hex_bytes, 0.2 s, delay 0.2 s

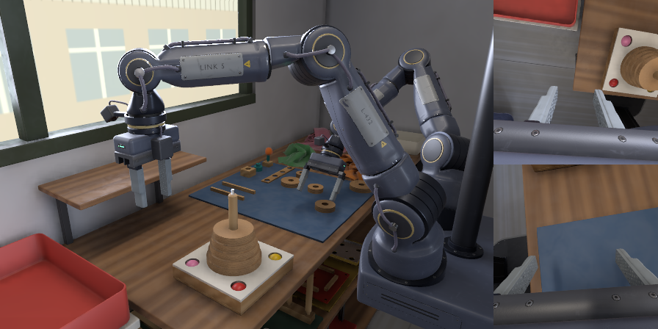R 220 485 1096, -38 82 -43, -75 0 67, 110. L -173 282 631, 1 100 0, 56 -1 83, 50. Base. Camera 591, 0 34 94, 100 0 0

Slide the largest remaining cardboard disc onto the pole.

5F78006EB7F780580A0038008008008008008008C3800800800
